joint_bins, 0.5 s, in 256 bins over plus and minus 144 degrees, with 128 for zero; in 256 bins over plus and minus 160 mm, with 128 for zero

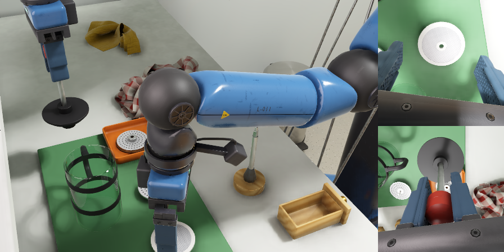R joints -16 62 43 0 -104 -168, 707 -31 221, 0 0 -100, 7 -100 0, 27. L joints 2 29 78 0 -107 -32, 602 233 74, 0 0 -100, 50 86 0, 94. Torso joints 638. Base. Camera 746 624 579, -31 -72 -62, -92 39 1

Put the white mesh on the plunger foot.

128 128 128 128 128 128 49 128 127 123 128 134 128 228 128 128 128 128
